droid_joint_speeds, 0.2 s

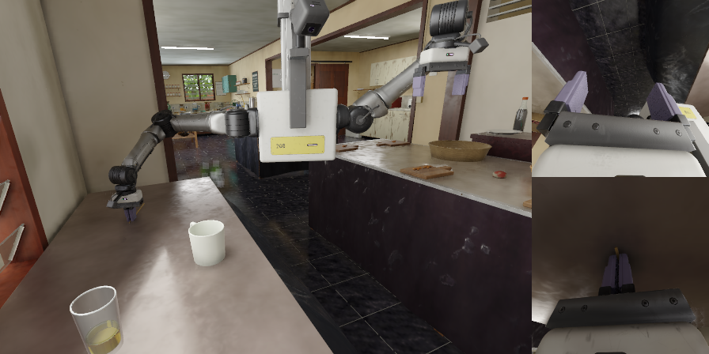R joints 85 116 -116 104 -96 60 -21, 174 -665 12, 0 0 -100, 19 -98 0, 2. L joints -1 127 25 116 133 -91 35, 353 358 444, 0 0 -100, 0 -100 0, 94. Torso joints 274. Base. Camera 1119 -77 445, -96 -5 -29, -4 100 -4

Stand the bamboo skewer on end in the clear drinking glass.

[-0.05, 0.03, 0.26, 0.10, 0.04, 0.21, 0.05, 1.00, 0.00, 0.00, 0.00, 0.00, 0.00, 0.00, 0.00, 0.00, 0.000, 0.000, 0.000, 0.00]
